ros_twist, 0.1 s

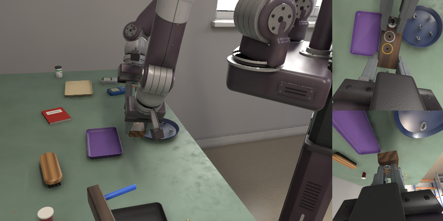R 369 259 128, -29 44 -85, -69 -71 -13, 18. L 316 311 97, 44 -30 -84, -70 -70 -12, 43. Camera -82 858 484, 44 -78 -44, -86 -51 6

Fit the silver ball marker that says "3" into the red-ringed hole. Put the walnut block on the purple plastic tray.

right_twist: {linear: {x: 0.003, y: 0.001, z: -0.006}, angular: {x: 0.00, y: 0.00, z: 0.00}}
right_gripper: {position: 0.009}
left_twist: {linear: {x: 0.000, y: 0.000, z: 0.000}, angular: {x: 0.00, y: 0.00, z: 0.00}}
left_gripper: {position: 0.030}
